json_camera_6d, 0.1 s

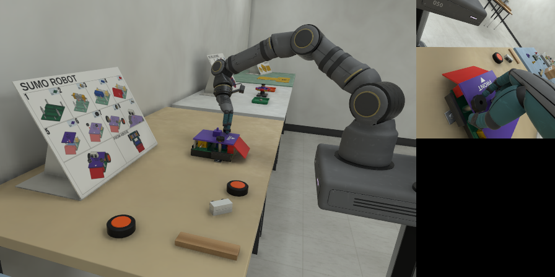R 63 -34 1046, -5 95 32, 8 32 -94, 22, tips 13 15 105, 13 63 105, 6 36 62. Base. Camera 378, 5 -95 -32
{"arm": {"position": [0.063, -0.034, 1.046], "rotation": [0.996, 0.018, 0.089, 0.078, 0.321, -0.944], "gripper": 0.022, "thumb": [0.013, 0.015, 0.105], "index": [0.013, 0.063, 0.105], "middle": [0.006, 0.036, 0.062]}, "base": [0.000, 0.000, 0.000]}

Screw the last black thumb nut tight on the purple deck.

{"arm": {"position": [0.064, -0.033, 1.046], "rotation": [0.991, 0.013, 0.132, 0.121, 0.320, -0.940], "gripper": 0.014, "thumb": [0.013, 0.021, 0.105], "index": [0.013, 0.058, 0.105], "middle": [0.006, 0.036, 0.062]}, "base": [0.000, 0.000, 0.000]}
